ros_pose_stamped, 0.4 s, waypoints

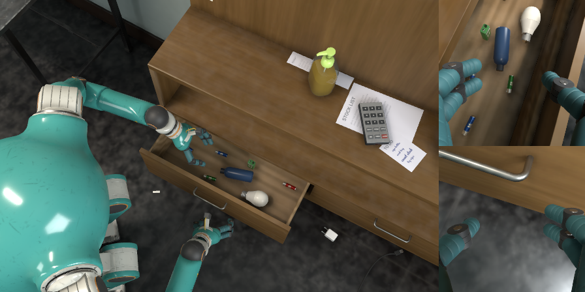R 482 -9 205, 39 50 -77, 90 -40 19, 70, tips 0 -44 145, 12 43 147, -12 43 147. L 489 207 322, 53 -29 -80, -41 -91 6, 65, tips 0 41 145, 12 -40 147, -12 -41 146. Camera 454 -391 1737, 6 40 -92, 98 -21 -3
right_pose: {position: {x: 0.4822, y: -0.0094, z: 0.2051}, orientation: {x: -0.772, y: -0.538, z: -0.322, w: 0.101}}
right_gripper: {position: 0.0700}
right_thumb: {thumb_x: 0.0000, thumb_y: -0.0443, thumb_z: 0.1454}
right_index: {index_x: 0.0115, index_y: 0.0427, index_z: 0.1467}
right_middle: {middle_x: -0.0115, middle_y: 0.0428, middle_z: 0.1467}
left_pose: {position: {x: 0.4895, y: 0.2070, z: 0.3224}, orientation: {x: 0.930, y: -0.188, z: 0.303, w: 0.093}}
left_gripper: {position: 0.0646}
left_thumb: {thumb_x: 0.0000, thumb_y: 0.0414, thumb_z: 0.1454}
left_index: {index_x: 0.0115, index_y: -0.0400, index_z: 0.1466}
left_middle: {middle_x: -0.0115, middle_y: -0.0407, middle_z: 0.1462}

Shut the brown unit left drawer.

right_pose: {position: {x: 0.4824, y: -0.0094, z: 0.2058}, orientation: {x: -0.772, y: -0.538, z: -0.322, w: 0.101}}
right_gripper: {position: 0.0706}
right_thumb: {thumb_x: 0.0000, thumb_y: -0.0448, thumb_z: 0.1453}
right_index: {index_x: 0.0115, index_y: 0.0430, index_z: 0.1467}
right_middle: {middle_x: -0.0115, middle_y: 0.0432, middle_z: 0.1467}
left_pose: {position: {x: 0.4998, y: 0.1779, z: 0.3610}, orientation: {x: 0.928, y: -0.194, z: 0.304, w: 0.094}}
left_gripper: {position: 0.0649}
left_thumb: {thumb_x: 0.0000, thumb_y: 0.0421, thumb_z: 0.1453}
left_index: {index_x: 0.0115, index_y: -0.0406, index_z: 0.1466}
left_middle: {middle_x: -0.0115, middle_y: -0.0403, middle_z: 0.1462}
